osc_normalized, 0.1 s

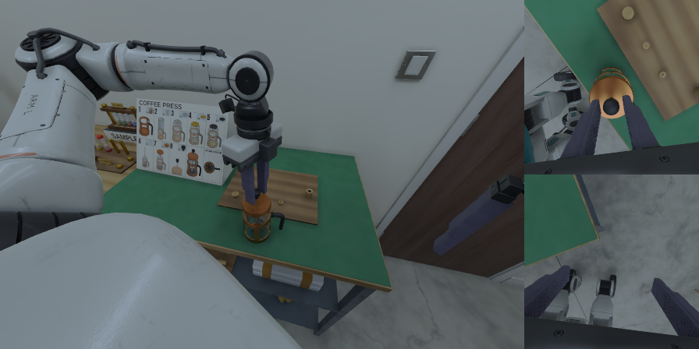R 422 -128 235, 0 0 -100, 0 -100 0, 128. L 348 271 176, 1 0 -100, 100 7 1, 35. Base. Head 42 40. Camera 133 57 492, 57 51 -64, 67 -74 0

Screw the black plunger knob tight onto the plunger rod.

[0.000, 0.000, 0.000, 0.000, 0.000, 0.000, -1.00, 0.000, 0.000, 0.000, 0.000, 0.001, 0.009, 1.00, 0.000, 0.000, 0.000, 0.000, 0.000]
